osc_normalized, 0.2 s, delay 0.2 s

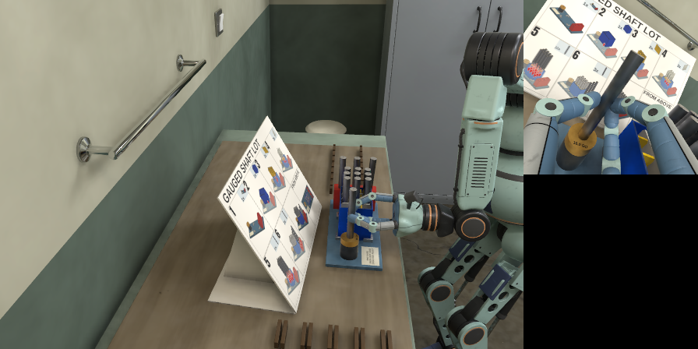R 513 208 135, 94 -34 0, -34 -94 0, 7, tips 0 -21 146, 5 4 145, -6 4 145. Base. Camera 873 1107 750, -15 -87 -47, -98 18 -3

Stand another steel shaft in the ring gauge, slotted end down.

[0.000, 0.001, -0.014, 0.000, 0.000, 0.000, 0.77, 0.000, 0.000, 0.000, 0.000, 0.000, 0.000, 0.000, 0.000, 0.000, 0.000, 0.000, 0.000]
